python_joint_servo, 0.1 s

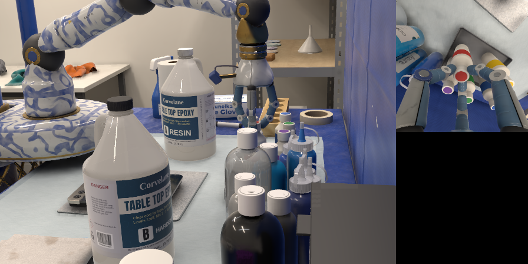R joints 7 59 -29 48 25 78 -116, 654 -193 177, 0 -1 -100, 3 100 -1, 22, tips 0 -20 146, 15 10 146, -16 10 145. Torso joints 578. Base. Camera 758 -1303 503, -20 94 -29, 98 19 -5
arm.servo_j([0.119, 1.029, -0.499, 0.831, 0.428, 1.357, -2.032])
arm.gripper.move(0.022)
arm.move_thumb(0.000, -0.020, 0.146)
arm.move_index(0.015, 0.010, 0.146)
arm.move_middle(-0.016, 0.010, 0.145)
torso.move(0.578)
base.move(0.000, 0.000, 0.000)

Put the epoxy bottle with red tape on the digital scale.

arm.servo_j([0.066, 0.916, -0.570, 0.999, 0.451, 1.333, -2.014])
arm.gripper.move(0.008)
arm.move_thumb(0.000, 0.000, 0.135)
arm.move_index(-0.007, -0.006, 0.130)
arm.move_middle(0.006, -0.004, 0.131)
